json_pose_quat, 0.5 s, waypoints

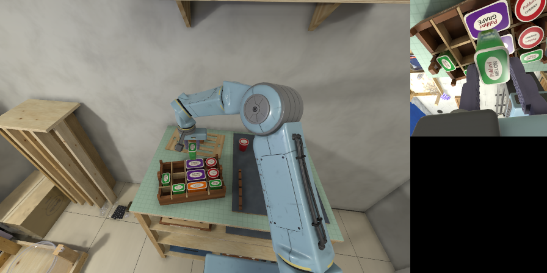R 524 335 207, -1 0 -100, 13 -99 0, 34. Camera 22 196 739, 73 10 -68, 13 -99 0
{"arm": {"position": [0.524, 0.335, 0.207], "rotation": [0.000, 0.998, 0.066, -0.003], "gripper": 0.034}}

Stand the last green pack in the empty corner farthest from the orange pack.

{"arm": {"position": [0.500, 0.448, 0.198], "rotation": [-0.001, 0.992, 0.129, -0.002], "gripper": 0.031}}
